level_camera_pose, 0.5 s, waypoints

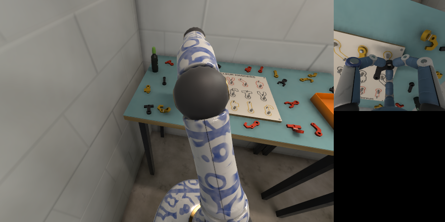R 93 468 525, 0 100 0, -88 0 48, 17, tips 0 -17 132, 15 8 132, -14 8 132. Base. Camera 1509, 0 74 67, 100 0 0
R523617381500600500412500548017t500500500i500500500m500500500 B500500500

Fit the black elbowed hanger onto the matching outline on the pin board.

R529621404500600500407500465003t500509495i488493491m513492491
